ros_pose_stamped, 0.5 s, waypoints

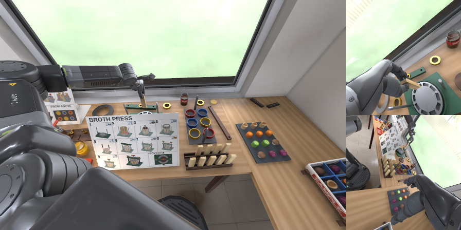R 447 -399 385, 0 0 -100, 17 99 0, 96, tips 15 -12 123, 21 106 124, 4 106 125, -13 107 122, -28 104 102. L 492 467 214, -1 0 -100, -86 -52 1, 7, tips 15 -34 124, 24 -55 126, 6 -57 125, -10 -43 56, -22 -42 51. Base. Head 27 48. Camera 62 36 685, 59 30 -75, 46 -89 0
right_pose: {position: {x: 0.4475, y: -0.3991, z: 0.3852}, orientation: {x: 0.085, y: 0.996, z: 0.000, w: 0.000}}
right_gripper: {position: 0.0960}
right_thumb: {thumb_x: 0.0150, thumb_y: -0.0120, thumb_z: 0.1231}
right_index: {index_x: 0.0211, index_y: 0.1056, index_z: 0.1242}
right_middle: {middle_x: 0.0040, middle_y: 0.1063, middle_z: 0.1253}
right_ring: {ring_x: -0.0125, ring_y: 0.1067, ring_z: 0.1216}
right_little: {little_x: -0.0281, little_y: 0.1044, little_z: 0.1022}
left_pose: {position: {x: 0.4924, y: 0.4665, z: 0.2140}, orientation: {x: 0.871, y: -0.491, z: -0.002, w: 0.002}}
left_gripper: {position: 0.0071}
left_thumb: {thumb_x: 0.0151, thumb_y: -0.0340, thumb_z: 0.1243}
left_index: {index_x: 0.0244, index_y: -0.0554, index_z: 0.1257}
left_middle: {middle_x: 0.0059, middle_y: -0.0569, middle_z: 0.1250}
left_ring: {ring_x: -0.0099, ring_y: -0.0431, ring_z: 0.0561}
left_little: {little_x: -0.0217, little_y: -0.0419, little_z: 0.0508}
base: {forward: 0.0000, left: 0.0000, turn_left: 0.000}
head: {pan: 0.474, tilt: 0.839}

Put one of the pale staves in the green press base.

right_pose: {position: {x: 0.4473, y: -0.3994, z: 0.3851}, orientation: {x: 0.085, y: 0.996, z: 0.001, w: -0.002}}
left_pose: {position: {x: 0.5031, y: 0.4888, z: 0.1486}, orientation: {x: 0.873, y: -0.487, z: 0.000, w: -0.001}}
left_gripper: {position: 0.0000}
left_thumb: {thumb_x: 0.0177, thumb_y: -0.0490, thumb_z: 0.1193}
left_index: {index_x: 0.0222, index_y: -0.0467, index_z: 0.1232}
left_middle: {middle_x: 0.0061, middle_y: -0.0509, middle_z: 0.1222}
left_ring: {ring_x: -0.0101, ring_y: -0.0426, ring_z: 0.0558}
left_little: {little_x: -0.0213, little_y: -0.0419, little_z: 0.0507}
base: {forward: 0.0001, left: -0.0001, turn_left: 0.000}
